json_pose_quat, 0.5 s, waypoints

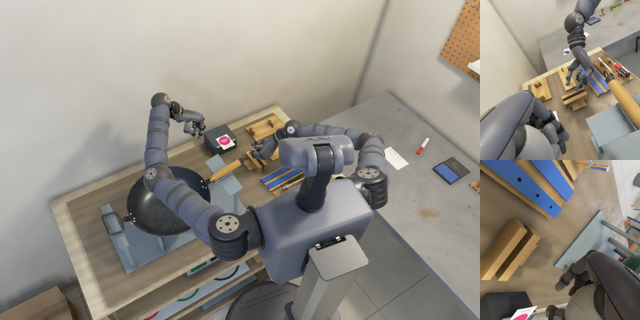R 601 -83 144, 73 53 -43, -67 44 -60, 11, tips 15 28 124, 15 65 126, 6 44 74, -10 40 66, -21 39 60. L 621 150 296, -25 -6 -97, -21 98 0, 0, tips 21 -44 80, 17 -48 124, 6 -44 74, -10 -40 66, -22 -39 60. Base. Camera -412 401 1478, 57 -24 -78, -36 -93 2
{"right": {"position": [0.601, -0.083, 0.144], "rotation": [0.534, -0.529, 0.659, -0.025], "gripper": 0.011, "thumb": [0.015, 0.028, 0.124], "index": [0.015, 0.065, 0.126], "middle": [0.006, 0.044, 0.074], "ring": [-0.010, 0.040, 0.066], "little": [-0.021, 0.039, 0.060]}, "left": {"position": [0.621, 0.150, 0.296], "rotation": [0.129, 0.102, -0.986, 0.015], "gripper": 0.000, "thumb": [0.021, -0.044, 0.080], "index": [0.017, -0.048, 0.124], "middle": [0.006, -0.044, 0.074], "ring": [-0.010, -0.040, 0.066], "little": [-0.022, -0.039, 0.060]}, "base": [0.000, 0.000, 0.000]}

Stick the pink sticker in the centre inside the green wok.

{"right": {"position": [0.639, -0.044, 0.116], "rotation": [0.534, -0.693, 0.426, -0.230], "gripper": 0.012, "middle": [0.006, 0.044, 0.075], "ring": [-0.010, 0.041, 0.066], "little": [-0.020, 0.039, 0.060]}, "left": {"rotation": [0.129, 0.103, -0.986, 0.015]}}
